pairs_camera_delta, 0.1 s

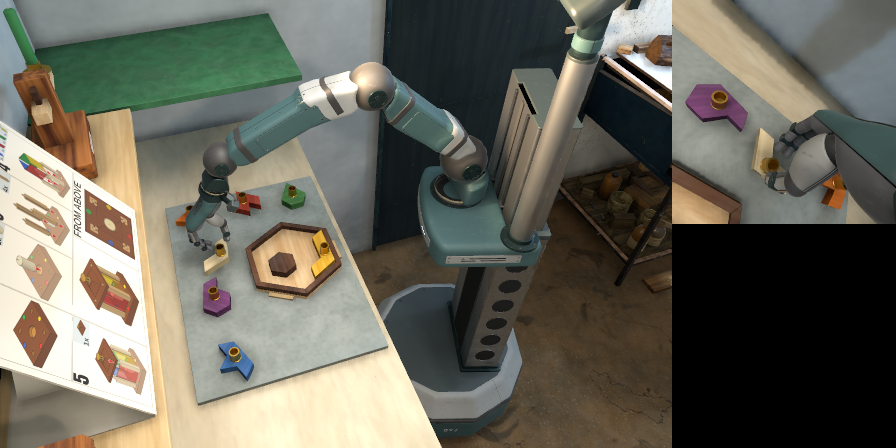R -290 41 1320, 29 61 73, -93 37 7, 30, tips 15 24 124, 24 69 125, 7 70 125. Base. Camera 1058, -1 -69 -72

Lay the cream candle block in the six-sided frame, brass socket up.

position x=+0 y=+12 z=+15 rotation rx=-0.1 ry=+0.0 rz=-0.1 grip=+1 thumb thumb_x=+0 thumb_y=+0 thumb_z=+0 index index_x=+0 index_y=+0 index_z=+0 middle middle_x=+0 middle_y=+0 middle_z=+0 | base forward=+0 left=+0 turn_left=+0.0
